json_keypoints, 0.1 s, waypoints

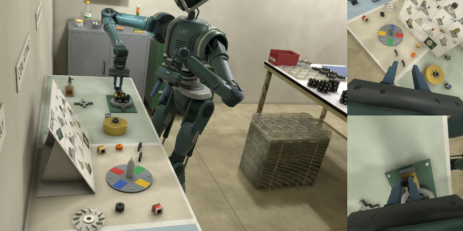R 358 -156 914, 1 0 -100, -89 46 0, 18. L 480 370 1093, 61 15 -78, 24 -97 1, 36. Base. Camera 1313 1437 1649, -60 -68 -42, -78 61 14
{"right": {"points": [357.1, -156.2, 1034.4, 374.7, -164.8, 914.5, 340.9, -147.4, 914.3]}, "left": {"points": [407.2, 352.9, 1187.0, 486.8, 343.2, 1093.4, 473.2, 397.7, 1093.0]}, "base": [0.0, 0.0, 0.000]}

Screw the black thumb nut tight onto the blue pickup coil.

{"right": {"points": [357.0, -156.4, 1034.9, 366.6, -160.9, 915.0, 348.4, -151.5, 914.9]}, "left": {"points": [406.8, 352.9, 1186.3, 486.5, 343.1, 1092.8, 473.4, 397.7, 1092.8]}}
